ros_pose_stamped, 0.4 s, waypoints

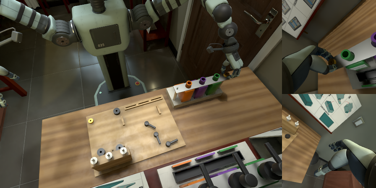R 473 -328 1139, 1 1 -100, 96 -29 1, 81, tips 13 -10 103, 18 89 104, 3 90 105, -11 90 102. L 492 505 933, -2 0 -100, -94 -35 2, 20, tips 15 -23 104, 19 -55 105, 5 -56 105, -8 -34 54. Base. Camera 852 -2 1536, -52 12 -84, 28 96 -3
right_pose: {position: {x: 0.4733, y: -0.3279, z: 1.1394}, orientation: {x: 0.802, y: 0.597, z: 0.005, w: 0.000}}
right_gripper: {position: 0.0806}
right_thumb: {thumb_x: 0.0125, thumb_y: -0.0103, thumb_z: 0.1033}
right_index: {index_x: 0.0177, index_y: 0.0890, index_z: 0.1043}
right_middle: {middle_x: 0.0033, middle_y: 0.0896, middle_z: 0.1053}
right_ring: {ring_x: -0.0105, ring_y: 0.0899, ring_z: 0.1022}
left_pose: {position: {x: 0.4919, y: 0.5054, z: 0.9332}, orientation: {x: 0.820, y: -0.572, z: -0.006, w: 0.006}}
left_gripper: {position: 0.0199}
left_thumb: {thumb_x: 0.0146, thumb_y: -0.0230, thumb_z: 0.1043}
left_index: {index_x: 0.0195, index_y: -0.0551, index_z: 0.1048}
left_middle: {middle_x: 0.0055, middle_y: -0.0559, middle_z: 0.1051}
left_ring: {ring_x: -0.0081, ring_y: -0.0339, ring_z: 0.0537}
base: {forward: 0.0000, left: 0.0000, turn_left: 0.000}

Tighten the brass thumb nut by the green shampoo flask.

right_pose: {position: {x: 0.4753, y: -0.3290, z: 1.1380}, orientation: {x: 0.803, y: 0.597, z: 0.004, w: -0.001}}
left_pose: {position: {x: 0.4933, y: 0.5066, z: 0.9328}, orientation: {x: 0.480, y: -0.877, z: -0.005, w: 0.004}}
left_gripper: {position: 0.0045}
left_thumb: {thumb_x: 0.0118, thumb_y: -0.0318, thumb_z: 0.1022}
left_index: {index_x: 0.0195, index_y: -0.0519, index_z: 0.1042}
left_middle: {middle_x: 0.0055, middle_y: -0.0524, middle_z: 0.1041}
left_ring: {ring_x: -0.0081, ring_y: -0.0339, ring_z: 0.0509}
base: {forward: 0.0001, left: 0.0000, turn_left: 0.001}
